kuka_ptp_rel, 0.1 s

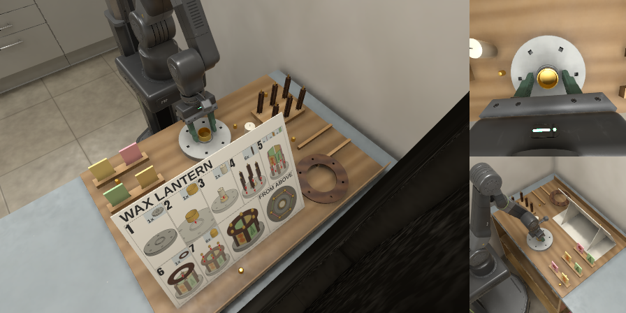R joints 0 31 118 0 15 0, 442 -64 58, 27 0 -96, 0 -100 0, 58. Torso joints 462. Base. Camera 944 -339 760, -44 35 -83, 61 79 1

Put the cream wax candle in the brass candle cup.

PTP_REL {A1 0.01, A2 -1.59, A3 -0.39, A4 0.04, A5 1.99, A6 -0.05}
